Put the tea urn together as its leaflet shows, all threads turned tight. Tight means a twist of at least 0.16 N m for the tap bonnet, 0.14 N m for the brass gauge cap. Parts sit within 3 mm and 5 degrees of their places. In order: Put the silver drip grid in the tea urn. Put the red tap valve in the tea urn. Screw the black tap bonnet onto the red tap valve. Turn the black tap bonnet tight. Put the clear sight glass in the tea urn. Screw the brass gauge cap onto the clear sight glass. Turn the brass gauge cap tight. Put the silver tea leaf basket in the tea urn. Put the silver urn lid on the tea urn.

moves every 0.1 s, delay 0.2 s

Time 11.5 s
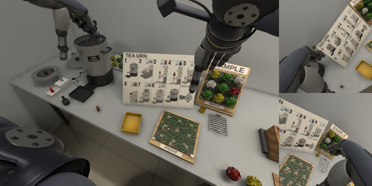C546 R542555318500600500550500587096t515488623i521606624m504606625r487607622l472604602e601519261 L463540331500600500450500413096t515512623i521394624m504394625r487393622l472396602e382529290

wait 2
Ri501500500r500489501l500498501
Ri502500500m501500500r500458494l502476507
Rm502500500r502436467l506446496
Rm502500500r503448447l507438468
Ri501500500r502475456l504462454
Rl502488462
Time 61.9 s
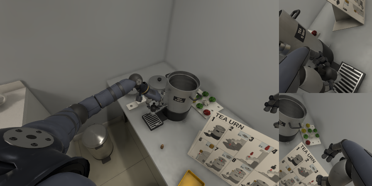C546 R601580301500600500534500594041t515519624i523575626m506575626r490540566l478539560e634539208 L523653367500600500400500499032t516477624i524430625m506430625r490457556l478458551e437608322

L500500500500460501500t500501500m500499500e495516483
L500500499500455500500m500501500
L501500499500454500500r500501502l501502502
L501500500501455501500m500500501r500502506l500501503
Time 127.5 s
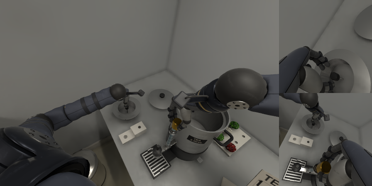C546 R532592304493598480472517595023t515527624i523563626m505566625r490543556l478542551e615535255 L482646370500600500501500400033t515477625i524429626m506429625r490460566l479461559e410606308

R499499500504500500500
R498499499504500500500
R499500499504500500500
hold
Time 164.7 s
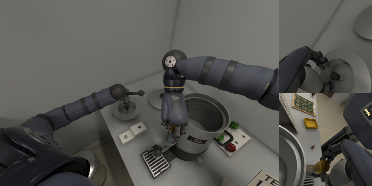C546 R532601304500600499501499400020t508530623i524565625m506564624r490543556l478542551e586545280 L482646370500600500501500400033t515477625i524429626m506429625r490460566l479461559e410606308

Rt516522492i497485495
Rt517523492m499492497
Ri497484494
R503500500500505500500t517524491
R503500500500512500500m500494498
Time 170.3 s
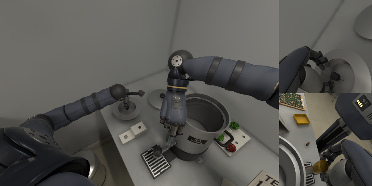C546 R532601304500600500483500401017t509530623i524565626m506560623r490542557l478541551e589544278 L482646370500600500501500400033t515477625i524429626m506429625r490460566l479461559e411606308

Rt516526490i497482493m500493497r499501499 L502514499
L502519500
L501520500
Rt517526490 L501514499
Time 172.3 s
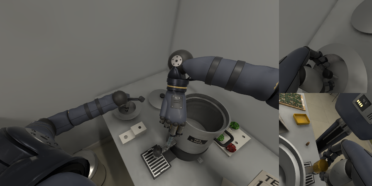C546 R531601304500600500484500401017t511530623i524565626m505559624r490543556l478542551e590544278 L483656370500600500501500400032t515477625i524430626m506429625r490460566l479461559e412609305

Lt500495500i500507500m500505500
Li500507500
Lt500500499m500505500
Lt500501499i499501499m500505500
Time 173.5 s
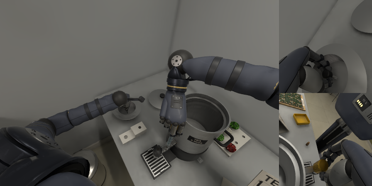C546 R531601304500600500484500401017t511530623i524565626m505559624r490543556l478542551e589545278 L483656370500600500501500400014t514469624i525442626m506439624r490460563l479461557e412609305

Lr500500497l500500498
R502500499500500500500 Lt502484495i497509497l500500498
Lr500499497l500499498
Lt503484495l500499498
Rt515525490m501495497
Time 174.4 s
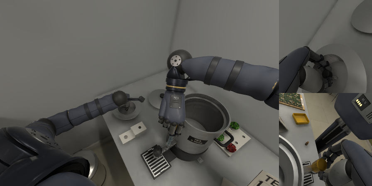C546 R530601304499600500483499401014t514530623i523565625m506554621r490543556l478542551e589545278 L483656370500600500501500400014t514469624i524442626m506439625r490459557l479459552e412609305

Rt500499500i500501500m500503501
Rt501498500i500503500m500504501
Rt502497500i500504500m500505501 Lt503482495
Rt502494500i500507500m500512502r500499502l500499501 Lt503482494i498511496
Rt502493500i500505500m500515502r500499504l500499503 Lm500508497
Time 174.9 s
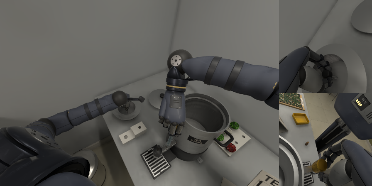C546 R531601304499600500483499401019t513528624i523567626m506556622r490543556l478542551e589545278 L483656370500600500501500400013t514469624i524442626m506439625r490457556l478458551e412609305

Ri500502499m500516501 Lt503481493
Rt500498500m500508501r500499506l501499505 Lm499508496
Ri501499500m500501501
Rr500500504l500500503
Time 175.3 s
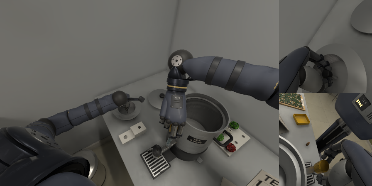C546 R531601304499600500483500401037t515521624i523573626m506572625r490542559l478541553e589545278 L482656370500600500501500400013t515469624i524442626m507439625r490457556l478458551e411609305

Rr500500502l500500502
R501496499r500500502l500500502
R504488499500499500500
R508481499500495500500
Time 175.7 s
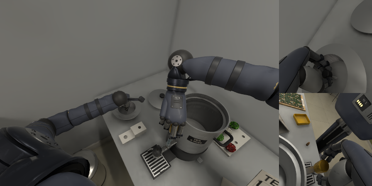C546 R531601304500600500484500401037t515521624i524572626m506573625r490541564l478540558e589545278 L482656370500600500501500400013t515469624i524442626m505439624r490457556l478458551e411609305

R512477499501487499500r500499501l501499501e499479496
R516479498501480499500e495469495 L500494500
R520487497500475500500e495469494 L501484499500501500500
R523494497499472500500e495471493 L504470498500504500500
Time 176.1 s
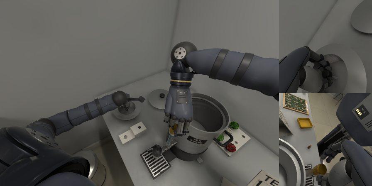C546 R535594304500600500493500400037t515521624i524572626m506573625r490541565l478539559e589539277 L482656370500600500501500400013t515469624i524442626m505440624r490457556l478458551e411609305

R524496496500471500500e496471491 L509455495500508500500
R524497496500471500500e497472489 L514446491500513500500
R524497497500471499500e500476489 L518444488500518500500
R523496497500471499500e502479488 L520444486500520500500
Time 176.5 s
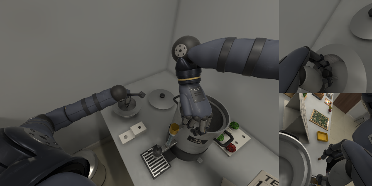C546 R544590303499600500534500406037t515521624i524572626m506573625r490540566l479539560e588525273 L484644369500600500495500400013t515469624i524442626m505439624r490457556l478458551e410606308

R523496498500471500500e504479485 L521445486499521500500
R524497498500471500500e510485485 L522445486499521500500
R524496498500471500500e516491484 L522444486500521500500
R524496498500471500500e519494483 L524445485500522500500
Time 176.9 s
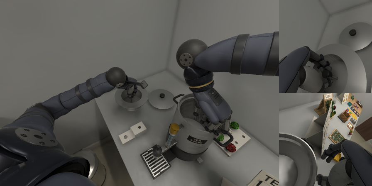C546 R555588302500600500572500430037t515521624i524572626m506573625r490540566l479539560e589515268 L493619363500600500466500406013t515469624i524442626m505439624r490457556l478458551e412598316

R523496498500471499500 L525447485499521500500
R523496498500472499500e518489477 L527448484499521500500
R523496498500472500500e516484472 L530450483500521500500e532475526
R523495498500471500500e520489470 L534454481500520499500e529465525
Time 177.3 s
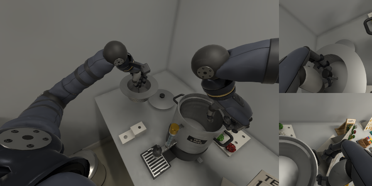C546 R565587301500600500595500469037t515521624i524572626m506573625r490540566l479539560e597512260 L503595356500600500438500422013t515469624i524442626m505439624r490457556l478458551e421591327

R523495498500471500500e525498469 L538459479499519499500e533466522
R524496498501471500500e529504467 L543467477499519500500e537470519
R524496499501471500500e533512465 L548476475500519500500e541475514
R524495499500471500500 L551484473500518499500e544483509
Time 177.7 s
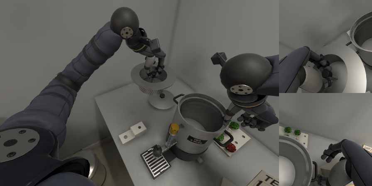C546 R576585300500600500599500513037t515521624i524572626m506573625r490540566l479539560e606508247 L518575348500600500417500445013t515469624i524442626m505439624r490457556l478458551e437578338

R523495499500472500500 L551493471500518499500e547493504
R522495500500472500500 L550500469500518499500
R522494500500471499500 L550506469500517499500
R522494500501471499500 L546512472500516499500
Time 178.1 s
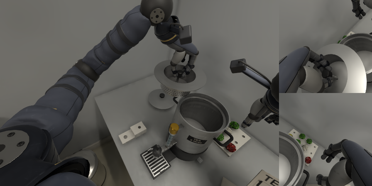C546 R586583300499600500584501555037t515521624i524572626m506573625r490540566l479539560e619514230 L540568336499600500404499471013t515469624i524442626m505439624r490457556l478458551e456570342

R522494501501472500500 L537519478500513500500
R519495501500475500500 L525527485500509500500
R514496501500481500500 L512533493
R507497501500489500500 L503535499
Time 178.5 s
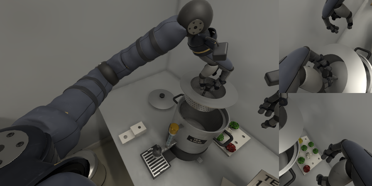C546 R596580301500600500552500585037t515521624i524572626m506573625r490540566l479539560e628523212 L560573324499600500400499495013t515469624i524442626m505439624r490457556l478458551e473572340

R502498501500495500500 L499535501500500499500t503481494i497512496
L498530501
R500500499 L499522500
L500513499
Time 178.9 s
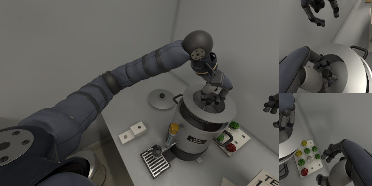C546 R600579301500600500534500594037t515521624i524572626m506573625r490540566l479539560e630527206 L563589322500600500400500499013t515469624i524442626m505439624r490457556l478458551e473581337

L500505499
hold
hold
hold
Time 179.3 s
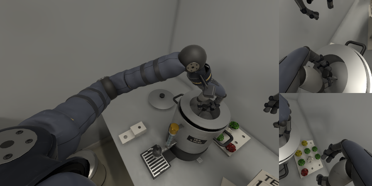C546 R601579301500600500534500594037t515521624i524572626m506573625r490540566l479539560e630527206 L563595322500600500400500499013t515469624i523442626m505440624r490457556l478458551e470585336

hold
L498500500
hold
L499499500
hold
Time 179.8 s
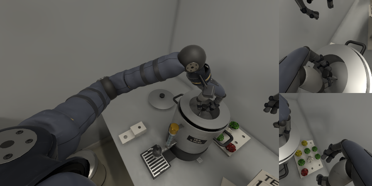C546 R600579301500600500534500594037t515521624i524572626m506573625r490540566l479539560e630527206 L563596322500600500400500499013t515469624i523442626m505440624r490457556l478458551e470585337

hold
L500502499
L500505498
L500508498
L500508499
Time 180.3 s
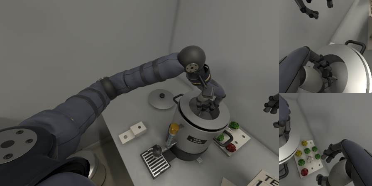C546 R600579301500600500534500594037t515521624i524572626m506573625r490540566l479539560e630527206 L563596322500600500400500499013t515469624i523442626m505440624r490457556l478458551e470585336

L499507499t502481494i498513495
L499505500
L500502500
L500500500
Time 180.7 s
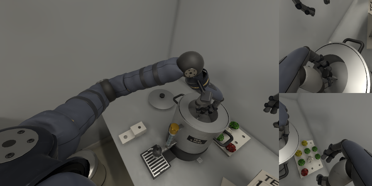C546 R600579301500600500534500594037t515521624i524572626m506573625r490540566l479539560e630527206 L563600322500600500400500499013t515469624i524442626m505440624r490457556l478458551e469587336

hold
hold
L500504500
L500508500
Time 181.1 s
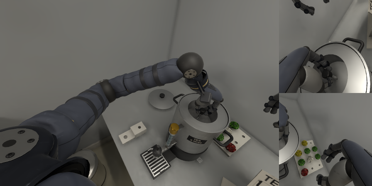C546 R600579301500600500534500594037t515521624i524572626m506573625r490540566l479539560e630527206 L563601322500600500400500499013t514469624i524442626m505440624r490457556l478458551e469588336

L499508500
L499506500
L500504499
L500501499
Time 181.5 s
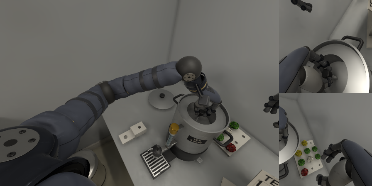C546 R600579301500600500534500594037t515521624i524572626m506573625r490540566l479539560e630527206 L563604322500600500400500499013t514469624i524442626m505440624r490457556l478458551e468589335

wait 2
Lt501490498i499506498m500504499
Lt500499500i500501500m500501500
Lt500501500i500498500m500498500
Lt500502500i500497500m500497500
Lt500503500i500496500m500496500
Lt501508500i499489500m500492500r500501502l500501501
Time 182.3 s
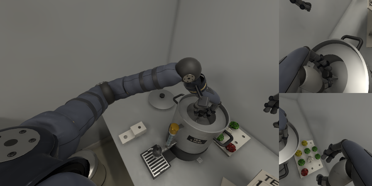C546 R600579301500600500534500594037t515521624i524572626m506573625r490540566l479539560e630527206 L563604322500600500400500499017t514471625i524441626m505438625r490457556l478458551e468590335

Lt501514499i499484499m500485500r500502505l500502505
Lt501511500i500485499m501488500r500501504l500501504
Lt500506500r500502506l501502504
Li500497500r500501505l501501504
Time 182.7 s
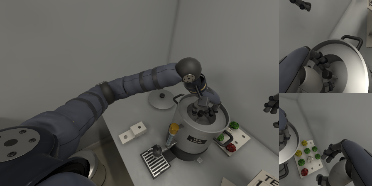C546 R600579301500600500534500594037t515521624i524572626m506573625r490540566l479539560e630527206 L563604322500600500400500499039t515481624i523428626m505426625r490458559l478460553e468590335

Ll501501504
hold
Lr500500502
Ll500500501
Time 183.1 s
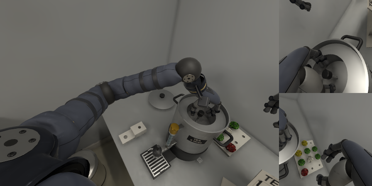C546 R600579301500600500534500594037t515521624i524572626m506573625r490540566l479539560e630527206 L563604322500600500400500499047t515484624i524422625m506422625r490459565l479461559e468590335

L500496500
L500488500
L498476502
L496466504500499500500
L492466514500496500500
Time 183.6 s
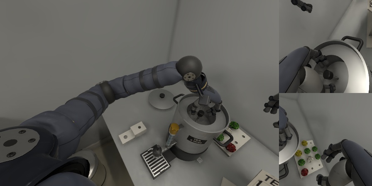C546 R601579301500600500534500594037t515521624i524572626m506573625r490540566l479539560e630527206 L563602322500600500400500499047t515484624i524422625m506422625r490459566l479461559e469589335

L487474528499491500500
L486484542499488500500
L489490553500486500500
L494493558501485500500
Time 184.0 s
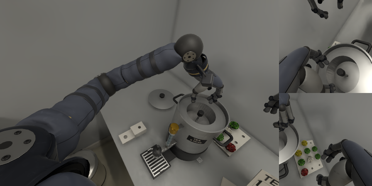C546 R600579301500600500534500594037t515521624i524572626m506573625r490540566l479539560e630527206 L559589329500600500400500492047t515484624i524422625m506422625r490459566l479461559e468581339

L499496558501484500500
L500503557500481500500
L498512555500479500500
L494523551501479500500
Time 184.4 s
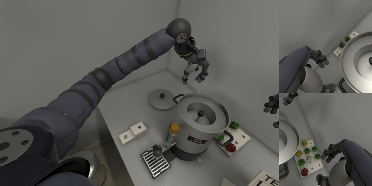C546 R601579301500600500534500594037t515521624i524572626m506573625r490540566l479539560e631527206 L557585353500600500405500469047t515484624i524422625m506422625r490459566l479461559e465577340

L490535545501480500500
L488544538501481500500
L487548532501483500500e491516496
Re499496500 L487551528501485500500
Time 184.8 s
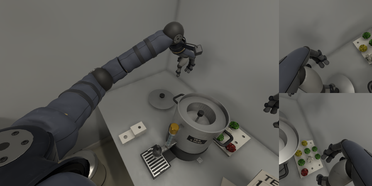C546 R600579301500600500534500594037t515521624i524572626m506573625r490540566l479539560e630527206 L554595376500600499419499441047t515484624i524422625m506422625r490459566l479461559e464578340

L487553525501486500500
L486554524501487500500
L487555522501489500500
L489555519501490500500
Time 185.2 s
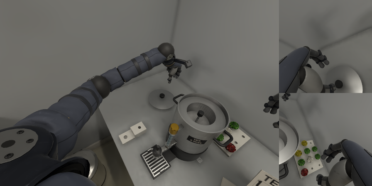C546 R601580301500600500534500594037t515521624i524572626m506573625r490540566l479539560e630527206 L548617389500600499435499424047t515484624i524422625m506422625r490459566l479461559e461586337

L491555516500491500500
L494548510500494500500
L497536505501497500500
L499521501
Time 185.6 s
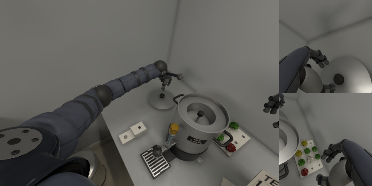C546 R600580301500600500534500594037t515521624i524572626m506573625r490540566l479539560e630527206 L543641398500600499448499414047t515484624i524422625m506422625r490459566l479461559e463594333

L500508500
hold
L500500499
L500500499
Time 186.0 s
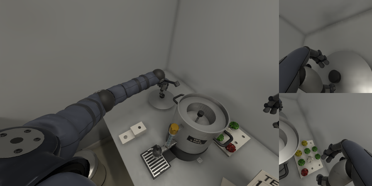C546 R600580301500600500534500594037t515521624i524572626m506573625r490540566l479539560e630527206 L542652400500600500451500413047t515484624i524422625m506422625r490459566l479461559e465597331

L500504500
L500509500
L500515500
L499521500
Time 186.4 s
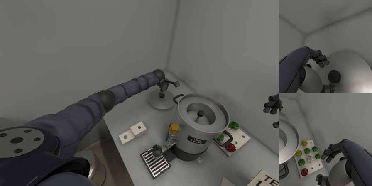C546 R601580301500600500534500594037t515521624i524572626m506573625r490540566l479539560e630527206 L542652400500600500451500413047t515484624i524422625m506422625r490459566l479461559e465598331

L500519500
L500512500
L500505500
hold
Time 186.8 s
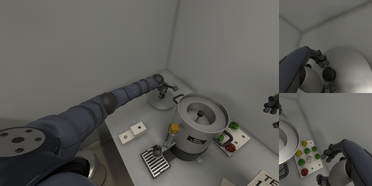C546 R601580301500600500534500594037t515521624i524572626m506573625r490540566l479539560e630527206 L542660400500600500451500413047t515484624i524422625m506422625r490459566l479461559e467600329

hold
Lt500496500i500504500m500504500
Lt500495500i500505500
Lt500495500i500505500m500504500
Lt500495500i500505500m500504500
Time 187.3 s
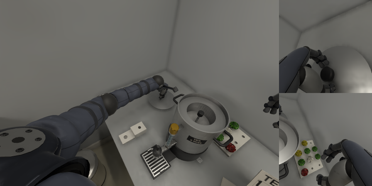C546 R601580301500600500534500594037t515521624i524572626m506573625r490540566l479539560e630527206 L542662400500600500451500413046t515484624i524423625m506423625r490459566l479461559e468600329

Lt500496500i500505500m500504500
Lt500496500i500505500m500504500
Lt500499500i500505500m500504500
Lt500501500i500500499m500504500
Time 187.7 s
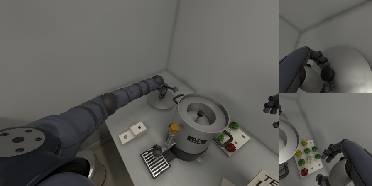C546 R601580301500600500534500594037t515521624i524572626m506573625r490540566l479539560e630527206 L542662400500600500451500413034t515478625i524430625m506429625r490459566l479461559e468600329

Lt501495499i500502499m500501500
Lt501486497i499505499m500503499r500500498l500499498
Lt502480495i499508499m500506498r500500497l501500497
Lt501485497i499507499m500505498l501499497
L500501500t501485497i499508498m500507498r500500497l501499497
Lr500500497
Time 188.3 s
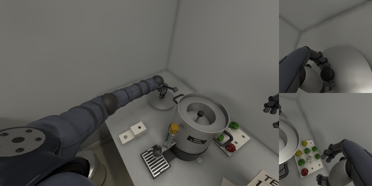C546 R601580301500600500534500594037t515521624i524572626m506573625r490540566l479539560e630527206 L542662400500600500451500413029t515476624i524432625m506431625r490459565l479461558e468600329

Lt501484496i499508498l500500498
Lr500500497l500500498
Li499509498l500500498
L500498500t501481495i499510498m500508497r500499497l500499498
L500489499t501480495r500499497l500499498
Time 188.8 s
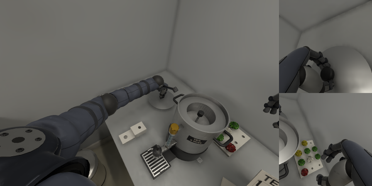C546 R601580301500600500534500594037t515521624i524572626m506573625r490540566l479539560e630527206 L542662400500600500451500413029t515476624i524432625m506431625r490459560l479460554e468600329

L500476499500501500500m499509496e490492507
L502458498500504499500i498511497r499499498l500499499e486486511
L502444496500508500500
L503438494500511500500
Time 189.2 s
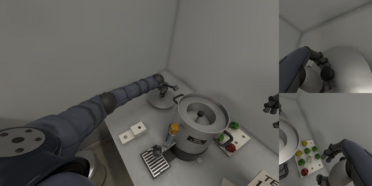C546 R600580301500600500534500594037t515521624i524572626m506573625r490540566l479539560e630527206 L541657399500600500450500413029t514475624i524432626m506431625r490459557l478459552e465599330

L504437493500513500500
L504437493500514500500t503480494m500508497r500499499
L503437492499515500500
L503438491499515500500
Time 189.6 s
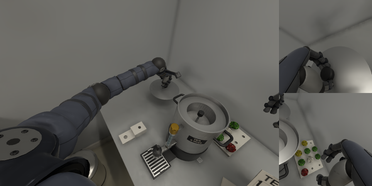C546 R601579301500600500534500594037t515521624i524572626m506573625r490540566l479539560e630527206 L543631397500600500438500422028t514475624i524432626m506432624r490458556l478458551e460591335

L504438491500515500500e502470510
L505438489500516500500
L506440484499516500500
L508446476499518500500
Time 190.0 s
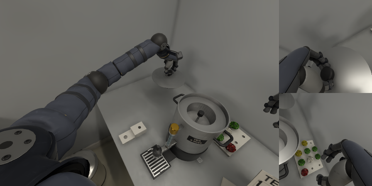C546 R601579301500600500534500594037t515521624i524572626m506573625r490540566l479539560e630527206 L544604394500600500422500438028t514475624i524432626m506432625r490457556l478458551e460579340

L510453468500520500500
L513465457500521500500
L515479449500521500500
L517490444499520500500
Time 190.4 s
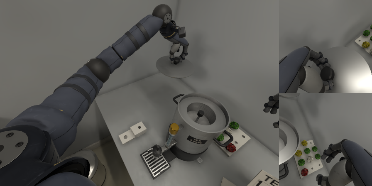C546 R600579301500600500534500594037t515521624i524572626m506573625r490540566l479539560e630527206 L548581383500600500407500462028t514475624i524432626m506432625r490457556l478458551e463569342

L518496442499519500500
L519499441499517500500e511506497
L519501441499516500500e513504497
L519504442499516500500
